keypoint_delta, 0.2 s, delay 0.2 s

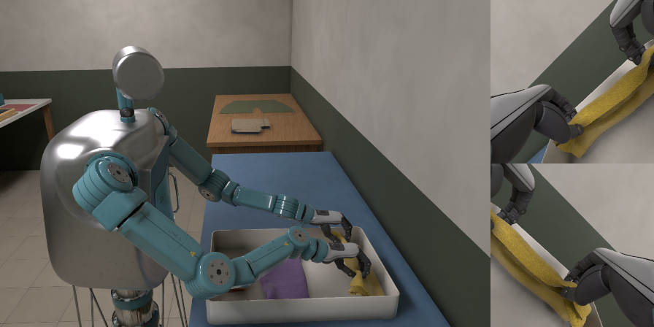R 312 703 920, 50 86 1, 86 -50 2, 7, tips 15 35 124, 22 57 126, 4 57 126. L 308 703 1093, 50 87 1, -87 50 -2, 9, tips 15 -34 124, 20 -58 125, 5 -58 125. Base. Camera 791, -1 37 93, 100 2 0

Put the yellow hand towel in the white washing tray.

R447529499498501500486510500t501517494i499488496m500494497 L446530500501499499486509499t502485495i500511496m500505498 B500500500
